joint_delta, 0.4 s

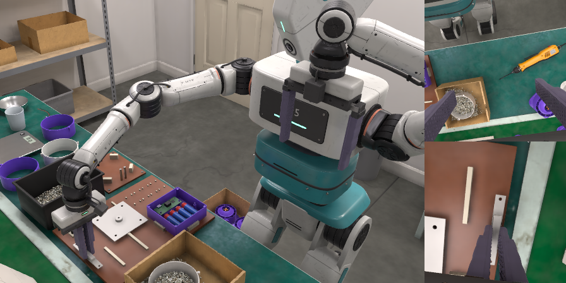R joints 87 25 -107 45 -79 75 -72, 624 -279 40, 1 -1 -100, 100 2 1, 11. L joints 148 38 -101 99 -41 107 -115, 322 168 448, 0 0 -100, 0 100 0, 128. Torso joints 324. Base. Camera 997 519 928, -61 -57 -54, -69 72 3

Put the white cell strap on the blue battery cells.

R602601462744506518819489 L497501502502498499502500 T501 B500500500
